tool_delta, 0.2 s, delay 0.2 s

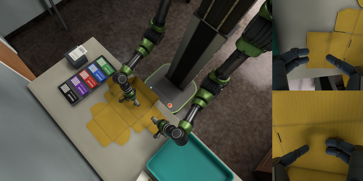R -9 1139 312, 11 98 -17, -69 19 70, 38, tips 0 -29 129, 12 26 128, -12 26 127. L 157 1103 139, -13 98 12, -68 -18 71, 39, tips 0 29 129, 12 -28 131, -12 -28 130. Base. Camera 1943, 2 94 33, 100 -2 0

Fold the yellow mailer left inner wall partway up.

R498500509502500500505t500501500i500505504m500505506 L483486497500499500501t500500500i500499500m500499500 B500500500
